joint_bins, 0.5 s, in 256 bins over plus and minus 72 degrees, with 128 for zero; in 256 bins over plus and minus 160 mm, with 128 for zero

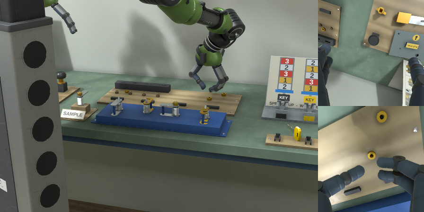R joints 3 12 59 40 -81 71, 501 -172 37, 0 0 -100, 12 -99 0, 19, tips 0 -18 130, 12 17 131, -12 17 131. L joints 14 -30 130 -31 -110 -77, 245 297 215, 8 -12 -99, -57 81 -14, 126, tips 0 75 145, 12 -74 147, -12 -74 147. Torso joints 833. Base. Camera -737 -1037 552, 70 62 -35, 65 -76 -1

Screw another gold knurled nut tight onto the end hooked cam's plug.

128 129 126 127 129 127 37 128 128 128 128 128 128 128 128 128 128 128 128 128 128 128 255 128 128 128 128 128 128 128 128 128 128 128 128 128
